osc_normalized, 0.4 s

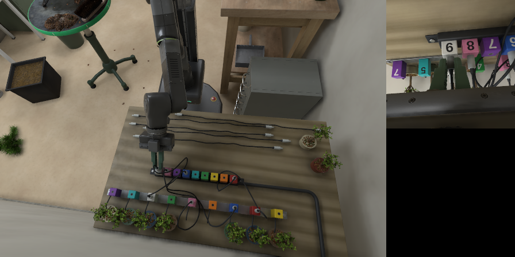R 640 32 61, 70 -1 -71, 1 100 0, 11. Base. Camera 784 221 740, -40 -11 -91, -11 99 -7

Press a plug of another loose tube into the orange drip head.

[-0.368, 0.140, 0.345, 0.117, 0.129, -0.119, 0.53, 0.000, 0.001, 0.000]
